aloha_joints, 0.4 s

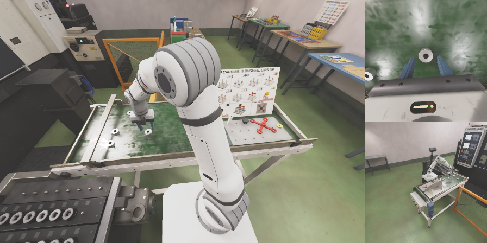R joints -37 23 107 0 50 36, 454 300 57, 0 -1 -100, 3 -100 1, 54. Torso joints 517. Base. Head -6 48. Camera 2 142 597, 66 -7 -74, -10 -100 0
[-0.653, 0.400, 1.875, -0.004, 0.874, 0.628, 0.49, 0.517, 0.000, 0.000, 0.000, -0.099, 0.839]

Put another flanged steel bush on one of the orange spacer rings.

[-0.653, 0.451, 1.904, -0.005, 0.794, 0.629, 0.49, 0.517, 0.000, 0.000, 0.000, -0.099, 0.839]
